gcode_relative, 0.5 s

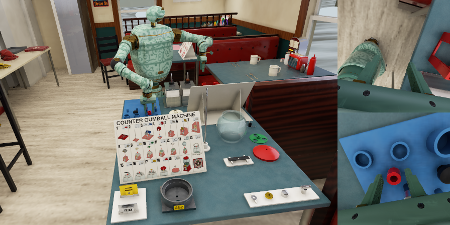R 537 -371 26, 1 1 -100, -49 -87 -1, 44. L 413 265 179, 0 0 -100, 87 -49 0, 56. Base. Camera 1827 -1095 778, -73 51 -46, 59 81 -4

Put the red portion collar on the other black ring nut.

T1 G91 G1 X-0.5 Y0.2 Z-0.1 A0.0 B0.0 C0.0 S15.9
